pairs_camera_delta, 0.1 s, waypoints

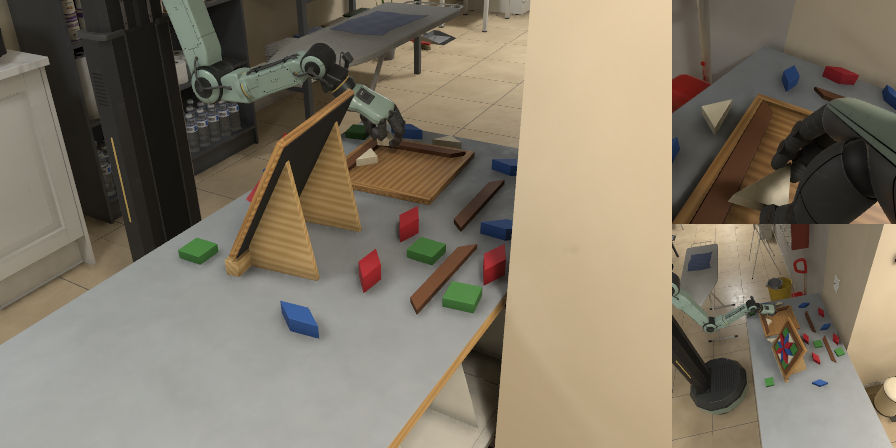R 126 -225 1800, 24 66 71, 83 23 -51, 37, tips 20 28 149, 32 85 150, 8 83 149, -14 52 67. Base. Camera 755, -5 -87 -49

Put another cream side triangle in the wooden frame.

position x=+56 y=+7 z=-8 rotation rx=-1.1 ry=-21.1 rz=-12.7 grip=-15 thumb thumb_x=+1 thumb_y=+9 thumb_z=-2 index index_x=-1 index_y=-6 index_z=-1 middle middle_x=+0 middle_y=-3 middle_z=-1 ring ring_x=+0 ring_y=+0 ring_z=+0
